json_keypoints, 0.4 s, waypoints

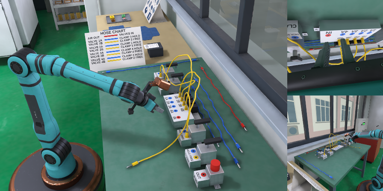R 676 134 122, 45 53 -72, -77 64 0, 26. Base. Camera 1058 -992 1001, -32 77 -55, 94 34 -7
{"arm": {"points": [622.2, 70.0, 208.1, 693.1, 119.1, 121.7, 658.2, 148.5, 121.8]}, "base": [0.0, 0.0, 0.000]}

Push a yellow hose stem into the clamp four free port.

{"arm": {"points": [642.0, -8.3, 244.7, 681.9, 1.8, 129.3, 643.3, 33.1, 129.4]}, "base": [0.2, -0.6, 0.000]}
